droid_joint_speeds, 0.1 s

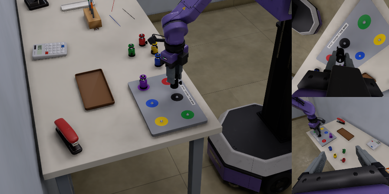R joints 125 76 70 127 86 47 -18, 509 -160 310, 58 59 -55, 79 -59 19, 94. L joints 129 -6 -6 82 27 -56 128, 581 240 84, 0 0 -100, 87 49 0, 27. Torso joints 770. Camera 982 1301 946, -20 -74 -64, -95 30 -5

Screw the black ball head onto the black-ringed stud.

[0.00, 0.00, 0.00, 0.00, -0.01, 0.00, 0.01, 0.00, -0.13, 0.05, -0.06, -0.09, 0.04, 0.01, 0.07, 1.00, 0.000]
